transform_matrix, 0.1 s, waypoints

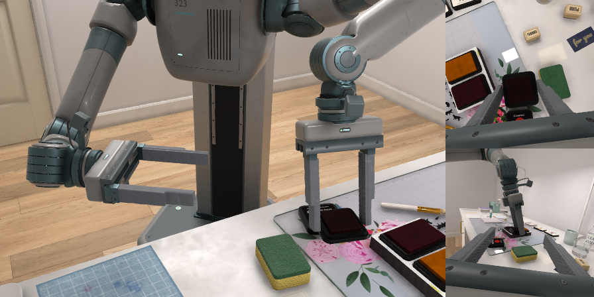R 609 165 147, -17 99 0, 99 17 -1, 110. L 571 405 89, 29 16 -94, 49 -87 0, 76. Camera 1213 421 565, -83 -28 -49, -32 95 0
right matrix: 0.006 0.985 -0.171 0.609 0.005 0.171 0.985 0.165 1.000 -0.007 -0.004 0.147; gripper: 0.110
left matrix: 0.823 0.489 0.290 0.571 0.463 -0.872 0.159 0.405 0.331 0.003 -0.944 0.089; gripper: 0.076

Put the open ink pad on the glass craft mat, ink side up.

right matrix: 0.005 0.985 -0.175 0.610 -0.001 0.175 0.985 0.161 1.000 -0.005 0.002 0.148
left matrix: 0.838 0.458 0.297 0.569 0.431 -0.889 0.153 0.418 0.334 -0.001 -0.943 0.058; gripper: 0.066
